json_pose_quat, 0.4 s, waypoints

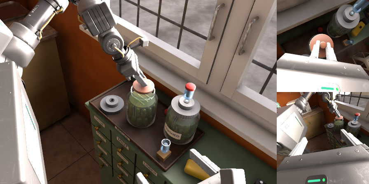R 379 -227 383, -7 94 -32, 100 7 0, 110. L 521 197 218, 53 -17 -83, -30 -95 0, 21. Camera 214 -415 803, 31 66 -69, 92 -39 5
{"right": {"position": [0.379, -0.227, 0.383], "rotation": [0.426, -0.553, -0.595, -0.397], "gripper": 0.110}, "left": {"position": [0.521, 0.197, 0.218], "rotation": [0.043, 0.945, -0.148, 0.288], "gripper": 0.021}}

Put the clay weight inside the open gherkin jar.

{"right": {"position": [0.379, -0.226, 0.383]}, "left": {"position": [0.520, 0.198, 0.191], "gripper": 0.012}}
